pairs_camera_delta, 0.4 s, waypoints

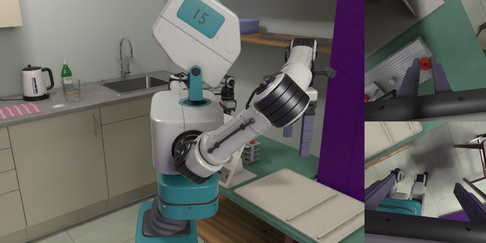R 320 58 1044, 2 94 34, 5 34 -94, 128. L 234 42 1944, 2 94 34, -19 -33 93, 23. Base. Camera 821, -2 -94 -34

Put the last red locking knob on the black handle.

R: position x=+1 y=+0 z=+1 | L: position x=+0 y=+2 z=+1 rotation rx=+1.1 ry=+42.3 rz=+15.1 grip=-7 | base forward=+0 left=+0 turn_left=+0.0
